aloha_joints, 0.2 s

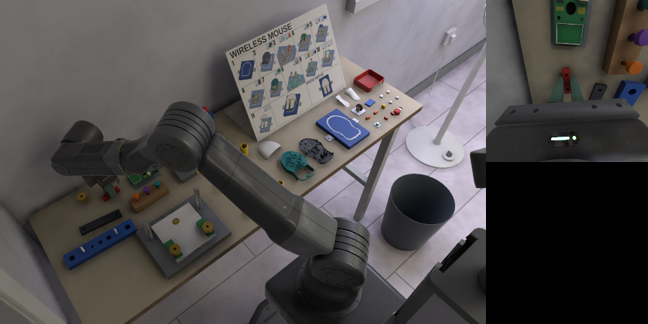R joints -34 58 53 0 69 116, 641 316 21, 0 0 -100, -99 -15 0, 13. Torso joints 365. Base. Camera -125 396 945, 51 -38 -77, -62 -79 -2
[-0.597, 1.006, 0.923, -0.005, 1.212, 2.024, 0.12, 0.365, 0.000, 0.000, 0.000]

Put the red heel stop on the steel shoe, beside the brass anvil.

[-0.597, 0.984, 0.915, -0.005, 1.240, 2.024, 0.00, 0.365, 0.000, 0.000, 0.000]
